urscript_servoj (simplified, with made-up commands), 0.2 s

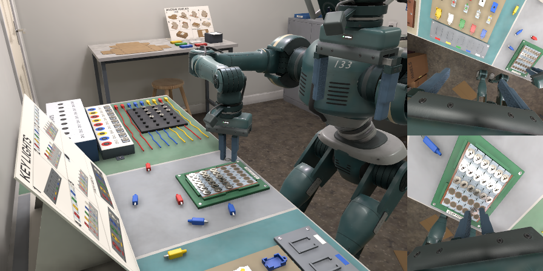R joints 95 16 -88 90 -86 94 38, 452 -13 63, 0 -1 -100, 58 -81 1, 20. L joints 144 44 -122 75 -57 108 -154, 456 323 307, 0 0 -100, 0 -100 0, 110. Torso joints 251. Base. Camera 950 663 501, -48 -77 -41, -84 54 -3
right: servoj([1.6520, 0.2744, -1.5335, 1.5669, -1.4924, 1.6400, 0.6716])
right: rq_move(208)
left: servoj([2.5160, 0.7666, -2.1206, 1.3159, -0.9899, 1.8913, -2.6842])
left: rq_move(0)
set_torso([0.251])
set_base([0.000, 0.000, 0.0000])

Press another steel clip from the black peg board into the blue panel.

right: servoj([1.6353, 0.1206, -1.5444, 1.4150, -1.5211, 1.6190, 0.5144])
right: rq_move(254)
